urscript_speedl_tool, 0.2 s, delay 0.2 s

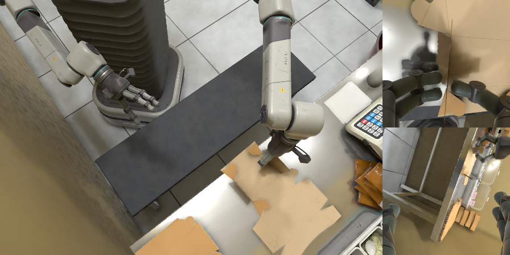R -138 810 322, 71 39 -59, 48 -88 0, 126, tips 0 -75 146, 12 74 147, -12 74 147. L 244 857 196, -11 98 -17, -75 -20 -64, 10, tips 0 14 129, 12 -13 130, -12 -12 130. Camera 869, 1 95 32, 100 -1 0

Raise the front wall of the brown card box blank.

speedl(in_tool([0.000, 0.000, 0.000, 0.00, 0.00, 0.00]), a=5) # right
rq_move(0) # right
set_thumb([0.000, 0.000, 0.000]) # right
set_index([0.000, 0.000, 0.000]) # right
set_middle([0.000, 0.000, 0.000]) # right
speedl(in_tool([-0.002, 0.003, -0.109, 0.03, 0.03, 0.27]), a=5) # left
rq_move(161) # left
set_thumb([0.000, 0.017, 0.008]) # left
set_index([0.000, -0.017, -0.004]) # left
set_middle([0.000, -0.013, -0.004]) # left
